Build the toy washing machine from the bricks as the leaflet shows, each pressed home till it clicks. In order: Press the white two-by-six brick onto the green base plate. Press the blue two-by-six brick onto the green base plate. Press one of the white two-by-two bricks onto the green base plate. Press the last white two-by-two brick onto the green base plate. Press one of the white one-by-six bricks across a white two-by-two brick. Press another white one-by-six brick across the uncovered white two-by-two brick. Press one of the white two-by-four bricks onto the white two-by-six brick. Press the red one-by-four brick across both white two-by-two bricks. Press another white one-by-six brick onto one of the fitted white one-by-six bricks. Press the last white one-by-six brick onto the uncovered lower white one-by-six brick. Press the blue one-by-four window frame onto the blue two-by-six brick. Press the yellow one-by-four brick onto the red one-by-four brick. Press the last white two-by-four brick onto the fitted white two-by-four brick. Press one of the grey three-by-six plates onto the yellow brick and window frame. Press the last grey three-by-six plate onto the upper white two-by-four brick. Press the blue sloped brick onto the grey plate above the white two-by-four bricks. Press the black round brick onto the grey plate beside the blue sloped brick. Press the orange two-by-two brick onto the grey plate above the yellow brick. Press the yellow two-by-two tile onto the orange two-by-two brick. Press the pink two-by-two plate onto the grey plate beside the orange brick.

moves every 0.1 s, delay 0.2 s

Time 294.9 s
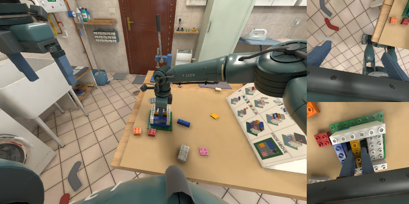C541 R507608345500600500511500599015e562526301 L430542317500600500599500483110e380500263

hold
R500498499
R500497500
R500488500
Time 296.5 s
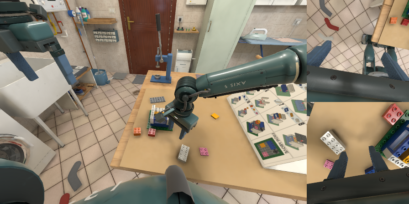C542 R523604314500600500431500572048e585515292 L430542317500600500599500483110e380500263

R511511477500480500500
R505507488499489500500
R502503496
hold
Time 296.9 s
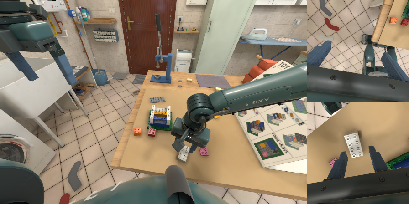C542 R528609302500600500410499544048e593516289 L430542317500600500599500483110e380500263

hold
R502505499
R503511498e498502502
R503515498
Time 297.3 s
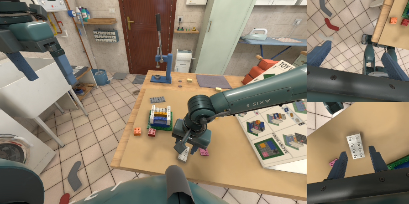C542 R529609302500600500410500544048e593517288 L430542317500600500599500483110e380500263

R501515499
R500514500
R499512500
R500509500
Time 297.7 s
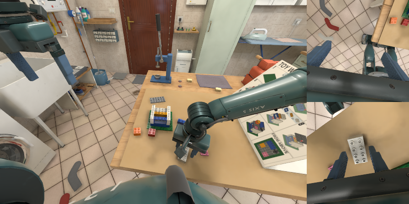C542 R530615301500600500410500544048e592519290 L430542317500600500599500483110e380500263

R500505501500501500460
R500502500500501500460
R500501500500500500460
R500500500500500500465
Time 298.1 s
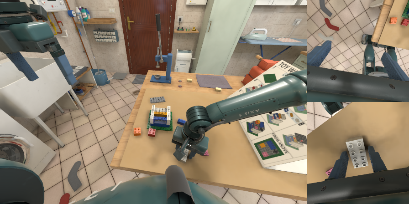C542 R530618301500600500410500544040e592521291 L430542317500600500599500483110e380500263

hold
hold
R500498500
R500489500500502500500
R499477502500506500500
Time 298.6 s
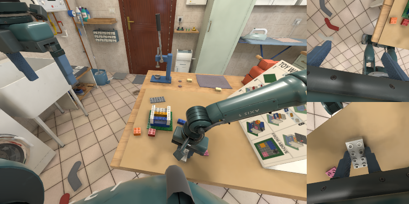C542 R530619301500600500410500544031e592521291 L430542317500600500599500483110e380500263

R497464508500514500500
R494457515500522499500
R490459527500526499500e491478496
R486467537500527500500e483485503
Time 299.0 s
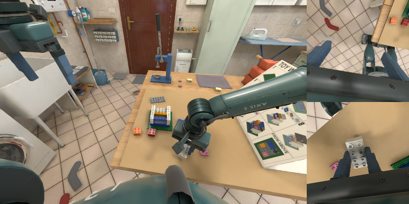C542 R529610302500600500415500553031e593517289 L430542317500600500599500483110e380500263

R483478545500528500500e477494509
R481487549500528500500e472500513
R480494551500527500500
R480498551500527500500
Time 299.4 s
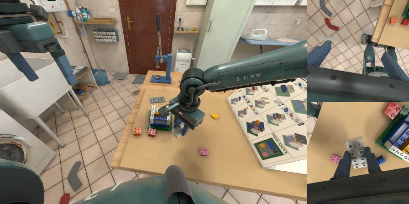C542 R524596317501600499443501582031e587511289 L430542317500600500599500483110e380500263

R481503551500527500500
R482505550501527500500
R485509543501524500500
R487511535501520500500
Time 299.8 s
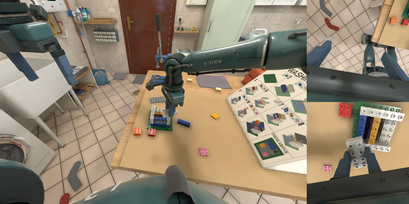C542 R515594338501600498479502598031e572515296 L430542317500600500599500483110e380500263

R492514524501513500500
R496515513500508499500
R499510505
hold
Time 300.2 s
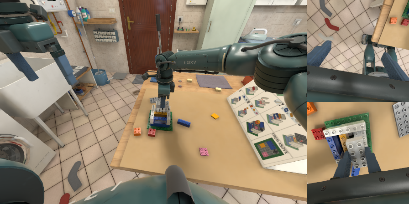C542 R509598353500600499508501600031e559524301 L430542317500600500599500483110e380500262

hold
hold
R500501501501500501500
R498502502502500501500
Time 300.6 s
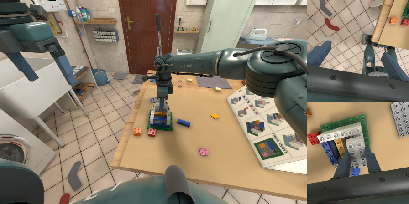C542 R509601354501600499511501599031e557526301 L430542317500600500599500483110e380500263

R499503501
R499504500
R500503500
hold
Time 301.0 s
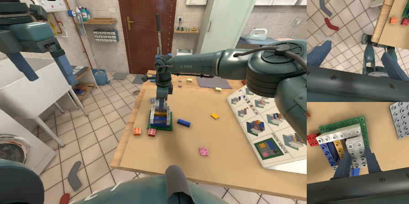C542 R508602355500600500511500599031e558526301 L430542317500600500599500483110e380500263

hold
R500501500
R500502500
R500503500
R500504500
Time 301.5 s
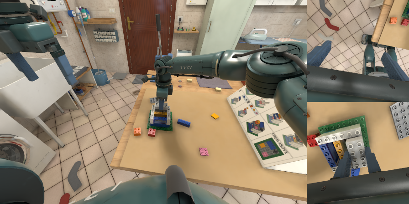C542 R508602355500600500511500599031e558526301 L430542317500600500599500483110e380500263

hold
hold
hold
R500504501
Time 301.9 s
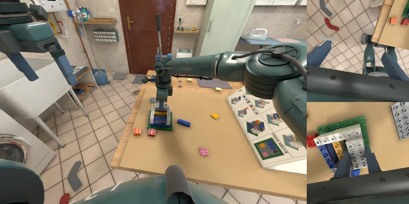C542 R508604355500600500511500599031e557527301 L430542317500600500599500483110e380500263

R500508501
R500508500
R500504500
R500503500
R500504500
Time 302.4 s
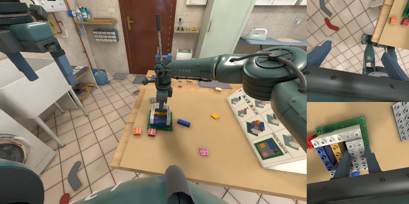C542 R508606355500600500511500599031e557529302 L430542317500600500599500483110e380500262

R500507500
R500511500
R500511500
R500511500
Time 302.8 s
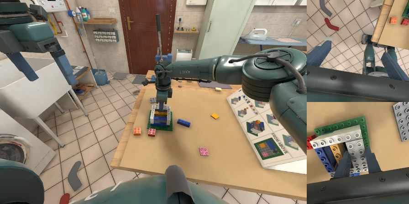C542 R508607355500600501511499599031e557529302 L430542317500600500599500483110e380500263

hold
hold
R500512500
R500514500
R500508500
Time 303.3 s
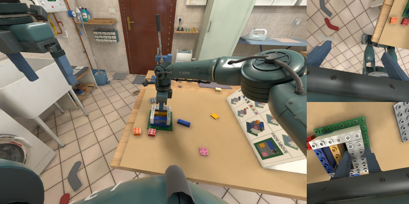C541 R508607355500600501511499599031e557530302 L430542317500600500599500483110e380500263

R500501500499500500510
R500500500499500500508
hold
hold
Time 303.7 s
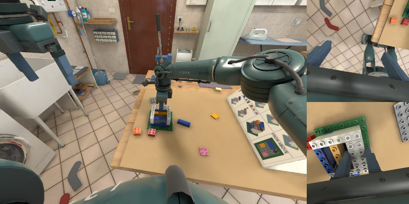C542 R508607355500600500511500599035e557530302 L430542317500600500599500483110e380500262

R500497500
R501487500
R505477499500501500540e506482496
R522477495500506500540
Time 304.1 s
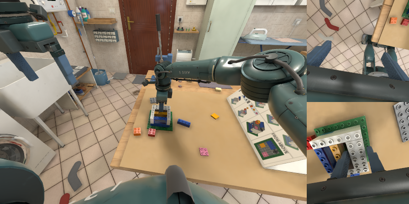C542 R508607355500600500511500599039e557530302 L430542317500600500599500483110e380500262

R540483492500511500540
R550490490500514501540
R551495490500514500540
R551498489500514500539
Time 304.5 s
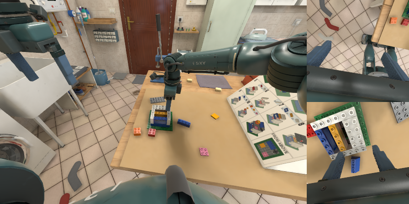C542 R520598353500600500522500598066e565522300 L430542317500600500599500483110e380500263

R551499489500514500500e538489483
R553500489500515500500e536490482
R552501489499514500500e537498481
R552502490499514500500e539506480
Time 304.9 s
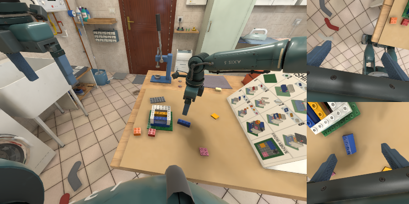C542 R541597348500600501542500591102e583516293 L430542317500600500599500483110e380500263

R550502490500514500500e536507479
R542501491500512499500e530508481
R532501493500509499500e523509485
R518501497
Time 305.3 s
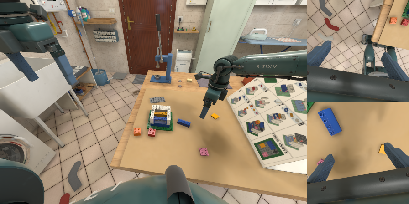C542 R563598344499600501559500580110e599517284 L430542317500600500599500483110e380500262

hold
R500500500
hold
B501499499
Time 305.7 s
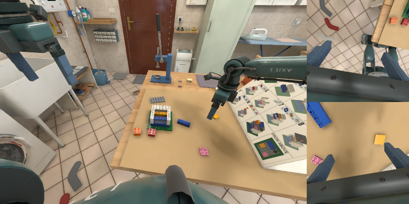C542 R569598343500600501564500577110e606519280 L430542317500600500599500483110e380500263

B504495489
B510488471
B516481455
B519478450
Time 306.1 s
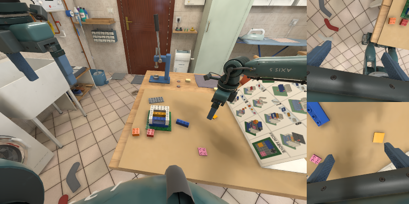C542 R570598343501600500564499577110e605519281 L430542317500600500599500483110e380500261

B517481457
B510488473
hold
hold
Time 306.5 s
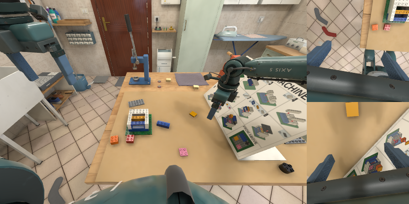C542 R569598343500600500564500577110e604519281 L430542317500600500599500483110e378500260

hold
hold
hold
hold
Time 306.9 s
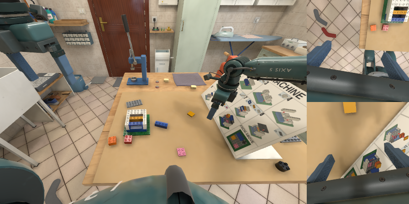C542 R569598343500600500564500577110e606519280 L430542317500600500599500483110e380500263

hold
R500486500500502500500
R500471500500504500500
R501455500500505500500
R503447499500507500500
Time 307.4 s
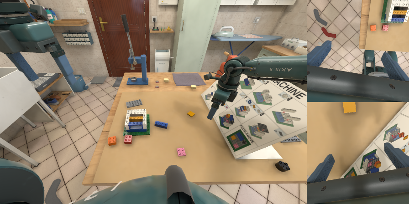C542 R569596343500600500565500576110e606519280 L430542317500600500599500483110e380500262

R506444498500508500500
R509444497500507500500e499478487
R515446496500507500500e499478486
R521448495500507500500
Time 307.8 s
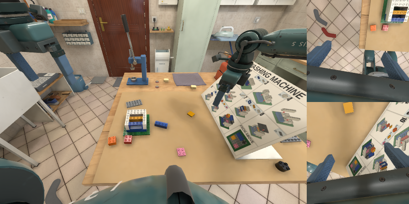C542 R570575342500600501572499570110e606511276 L430542317500600500599500483110e380500263

R529453493499508500500
R535458491499507500500
R542465489500507500500
R547472487500507500500
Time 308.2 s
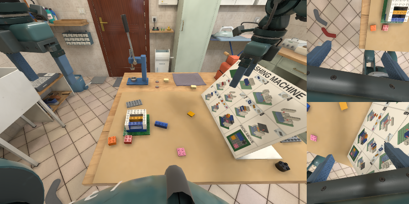C542 R579553340500600500579500562110e607503270 L430542317500600500599500483110e380500263

R552480487500508500500
R554487487499508499500e511501484
R555493486499507499500e511503485
R554499486500507500500e512506486
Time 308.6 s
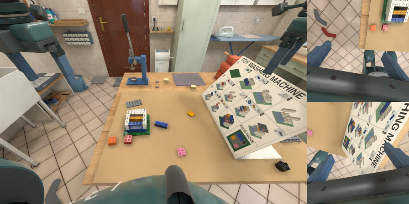C542 R598541335500600501585500553110e612502262 L430542317500600500599500483110e380500263

R555505486500508500500e512509488
R554511486500508499500e512511490
R552519486500507499500e512512491
R549525488500507500500
